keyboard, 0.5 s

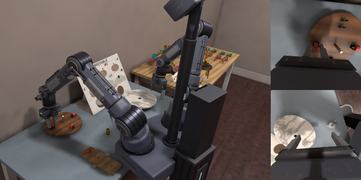R 198 820 1389, -6 100 -4, 45 0 -89, 110. L -409 907 1117, 0 100 0, 57 0 82, 27. Base. Camera 963, 4 50 86, 100 -7 0

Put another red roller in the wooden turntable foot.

L> f6 x27
